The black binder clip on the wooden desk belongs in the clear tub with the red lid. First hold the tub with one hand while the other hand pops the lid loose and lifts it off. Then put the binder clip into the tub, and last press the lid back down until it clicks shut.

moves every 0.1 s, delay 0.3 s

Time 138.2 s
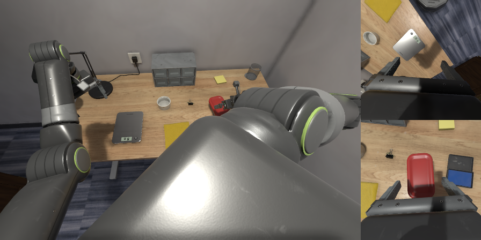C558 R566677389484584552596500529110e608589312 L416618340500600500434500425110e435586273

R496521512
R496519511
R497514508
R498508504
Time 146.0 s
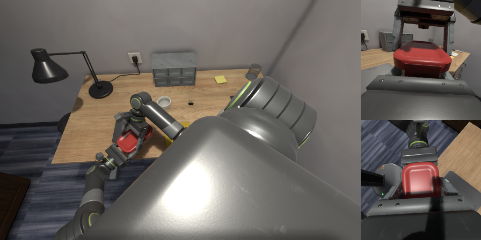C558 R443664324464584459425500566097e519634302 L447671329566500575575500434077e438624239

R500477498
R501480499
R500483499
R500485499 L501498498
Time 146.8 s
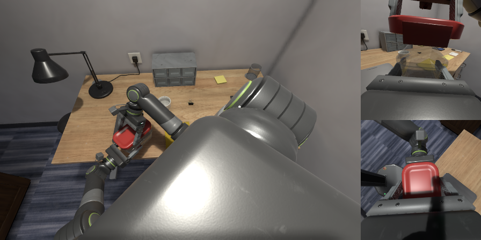C558 R443651324464584459425500566097e518633305 L447671329566500575575500434077e438624238

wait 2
R506499503500503500500
R514499508500507499500
R525498515500513499500
R534498522500518500500
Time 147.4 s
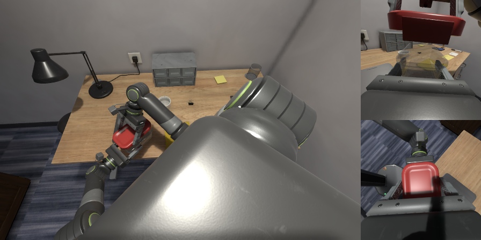C558 R443651324463584459426500567097e519633306 L447671329566500575575500434077e438624239

R539498526500521500500
R541499527500522500500
R542500527499522501500
R541501527499522501500
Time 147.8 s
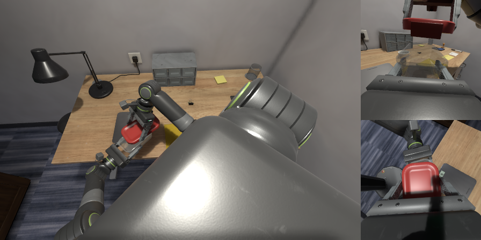C558 R456651332456584469443501582097e538633312 L447671329566500575575500434077e438624238

R541503527499522500500
R541505527498521500500
R541508527498521499500
R541510527499521498500
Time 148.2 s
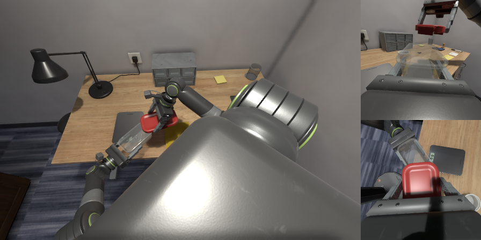C558 R474651345447584484474502597097e566624318 L447671329566500575575500434077e438624238

R541511526499521498500
R541513526499521498500
R542516525499521497500
R542517525500521496500
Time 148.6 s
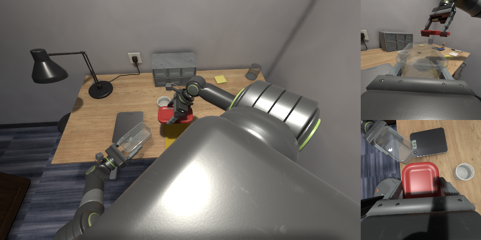C558 R492655358446584499507505600097e586610320 L447671329566500575575500434077e437624238

R541518526500521496500
R541519525500520496500
R542520525501521497500
R542519525502521498500
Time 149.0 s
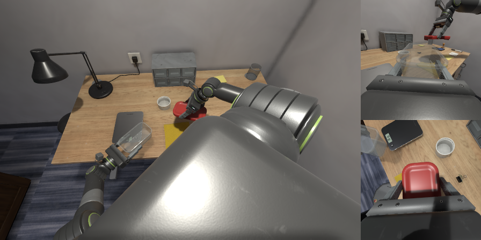C558 R511663370453587515539506592097e596601319 L447671329566500575575500434077e437624238

R542519525502521498500
R542519525502521499500
R541519525503521500500
R541518525504521500500
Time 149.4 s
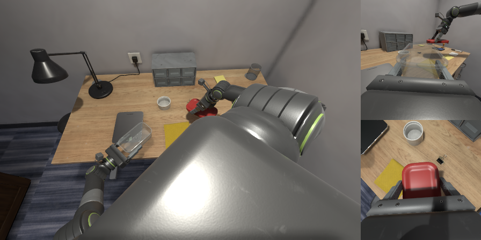C558 R532673383465588531569502572097e599598318 L447671329566500575575500434077e437624238

R541518524504521500500
R539519524504520501500
R532523519504516501500
R524526513503512501500
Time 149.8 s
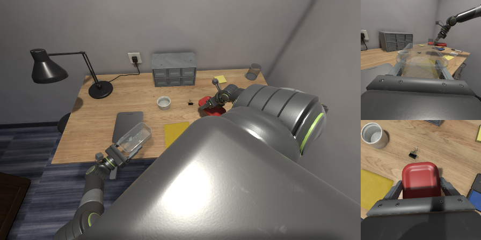C558 R548681394475587543587500550097e599600316 L447671328566500575575500434077e437624238

R513529507502507501500
R503529502
R499521499
R499512498500500499513
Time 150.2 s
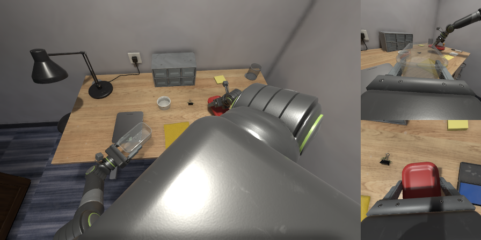C558 R561693402484584552596500529097e592607316 L447671328566500575575500434077e437624238

R500505498
R500500499
hold
R500499499
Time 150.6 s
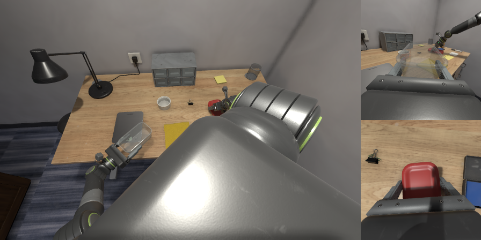C558 R562701402485584552596500528097e587612316 L447671328566500575575500434077e437624238

hold
hold
hold
hold
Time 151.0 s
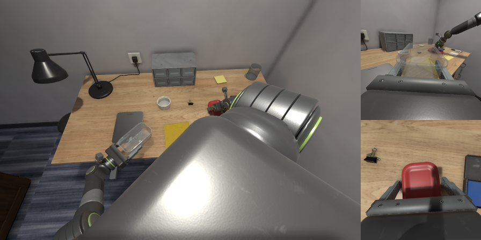C558 R562702402485584552596500528110e587612316 L447671328566500575575500434077e437624238

hold
hold
hold
R500498498
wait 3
R499488499
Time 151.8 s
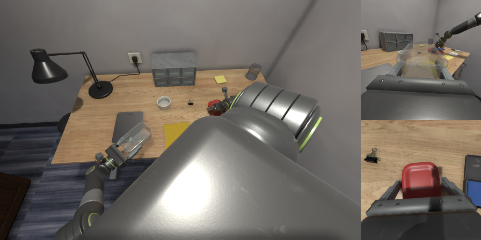C558 R562701402485584552596500528110e587612316 L447671328566500575575500434077e437624238

R496477499500501500460
R486475499500502500460
R474478500501504501460
R462485502501506500500
R453491502501508500500
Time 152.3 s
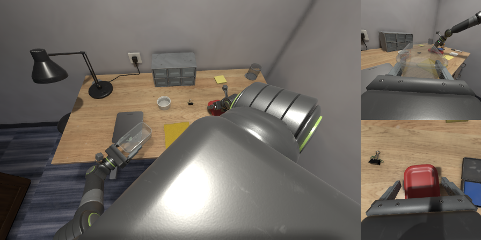C558 R560695402486584552596500527110e591609316 L447671328566500575575500434077e437624238

R450493502502508500460
R451494502502508500472
R454494502501508501500
R458495501501507501500
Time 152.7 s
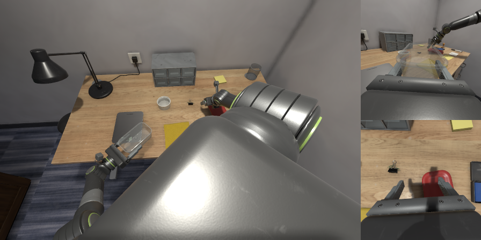C558 R542690403491583555598500517077e582615317 L447671328566500575575500434077e437624238

R469496500501505500500
R481497500501503500500
R492498499
R498498499
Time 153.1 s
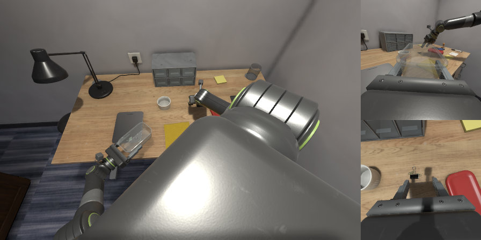C558 R523688405496582557600500506056e568623318 L447671328566500575575500434077e438624238

R500498499
hold
hold
R500503500
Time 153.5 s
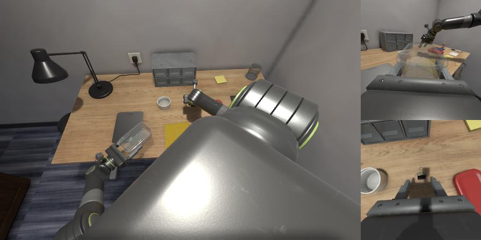C558 R520687405498582558600500504056e566624318 L447671329566500575575500434077e438624238

R500508503
R500515507
R501521509500499500500
R500524510
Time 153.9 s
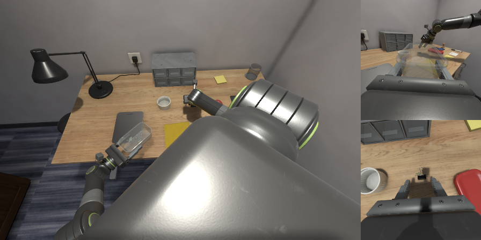C558 R519689406497582558600500504056e565624319 L447671329566500575575500434077e438624238

R500523509
R500516506
R500509503500500500495
R500504501
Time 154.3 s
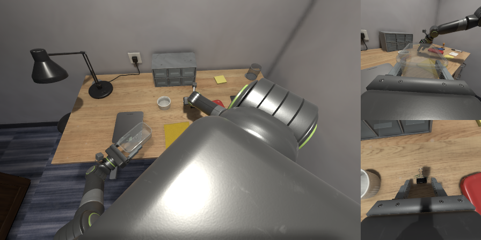C558 R520700411497582557600500505056e557625322 L447671328566500575575500434077e438624238

hold
R501499499
R500499499500500500495
hold
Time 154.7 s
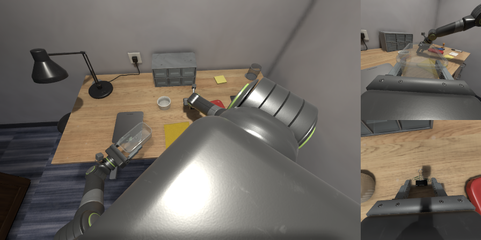C558 R520703412497582557600500505052e554625323 L447671328566500575575500434077e438624238

R500498499500500500495
hold
R500498499500500500495
hold
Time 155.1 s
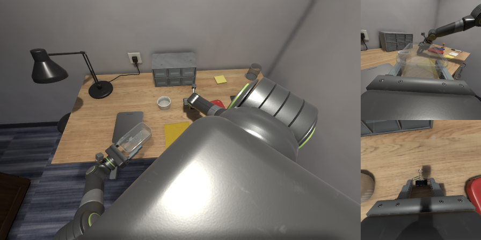C558 R520703412497582557600500505042e554625323 L447671328566500575575500434077e438624238

R500499499501500500495
hold
R501499498500500500495
hold
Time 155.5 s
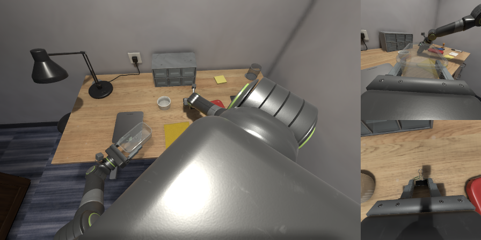C558 R520703412497582557600500505032e554625323 L447671328566500575575500434077e438624238

R500498499500500500495
hold
hold
hold
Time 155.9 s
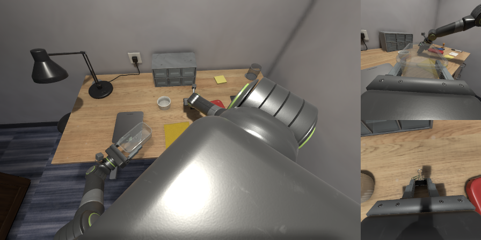C558 R520703412497582557600500505031e554625323 L447671328566500575575500434077e438624238

R500492497
R500484494500499500500
R497476489499496499500
R491469485497492498500
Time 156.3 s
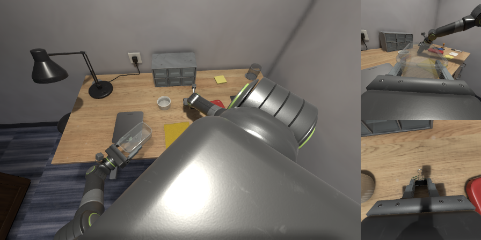C558 R520701412497582557600500506031e555625323 L447671328566500575575500434077e438624238

R482469478494484495500
R473471471491476494500
R468472468490471494500
R466473467490469495500
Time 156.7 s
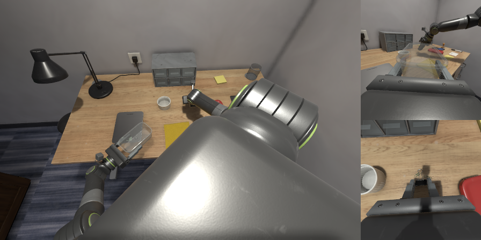C558 R515690405492585552598497520031e563624321 L447671328566500575575500434077e437624238

R465472467491468496500
R465472466492467498500
R465472466493466500500
R465471466494466501500
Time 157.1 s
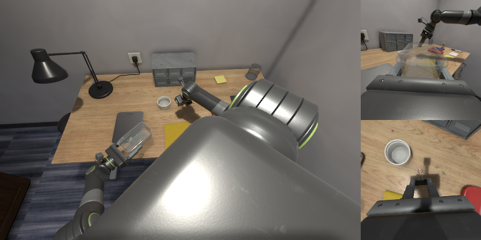C558 R501678391480592533578495562031e564623322 L447671328566500575575500434077e437624238

R465470466495467503500
R465471466496467505500
R464471466497467506500
R465473464497467507500
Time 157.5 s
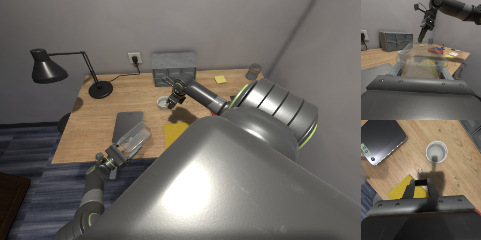C558 R484664375466594508532504595031e560622325 L447671329566500575575500434077e438624238

R467477463498467508500
R468481461498468509500
R469486458499469509500
R470492456499469508500
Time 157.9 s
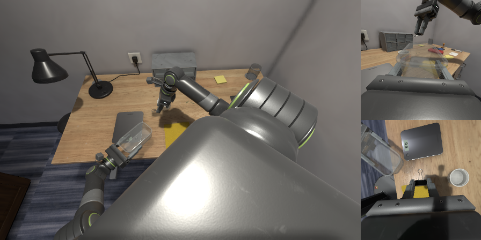C558 R470654361458590488487508599031e551624327 L447671328566500575575500434077e438624238

R471497455499470508500
R474500458500472508500
R482500468500479506500
R490499480500488504500
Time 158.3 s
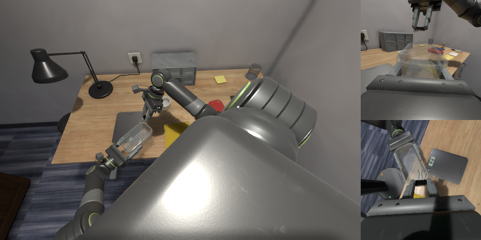C558 R457651342458584465442504581031e536629321 L447671329566500575575500434077e438624238

R496500490500495502500
R499500496500498501500
hold
hold
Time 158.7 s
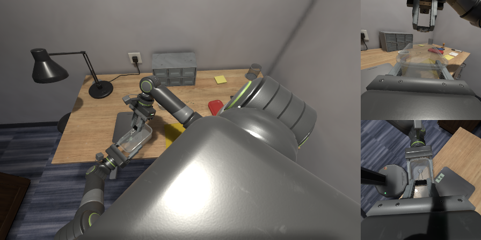C558 R451651333461581456425500567031e528631316 L447671329566500575575500434077e438624238

R500504499
R500509499
R501517498
R501525498
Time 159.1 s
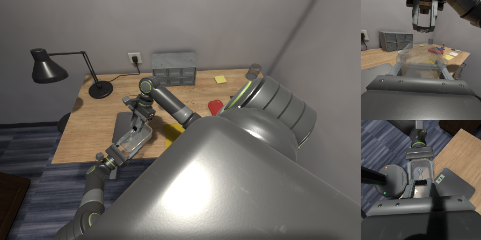C558 R451652333461581456425500566031e528631316 L447671329566500575575500434077e438624238

R500529499501500499500
R500530500
R501529499
R501524498
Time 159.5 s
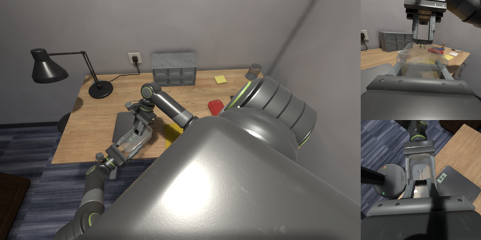C558 R451662333461581456425500566031e528633312 L447671329566500575575500434077e438624238

R501516499
R500508499501500500510
R500503499501500500505
R500501499
